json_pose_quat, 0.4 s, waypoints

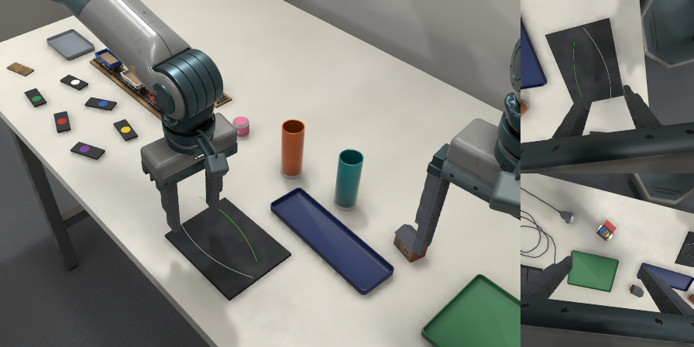R 579 -395 245, 0 0 -100, 0 100 0, 128. L 524 19 74, 2 11 -99, -99 15 0, 60. Camera 166 -479 737, 52 50 -69, 69 -72 -1
{"right": {"position": [0.579, -0.395, 0.245], "rotation": [0.001, 0.000, -1.000, -0.001], "gripper": 0.128}, "left": {"position": [0.524, 0.019, 0.074], "rotation": [0.044, -0.650, 0.758, 0.035], "gripper": 0.060}}

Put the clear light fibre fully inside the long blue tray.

{"right": {"rotation": [0.001, 0.000, -1.000, 0.000]}, "left": {"position": [0.532, 0.071, 0.050], "rotation": [0.093, -0.632, 0.766, 0.079], "gripper": 0.011}}
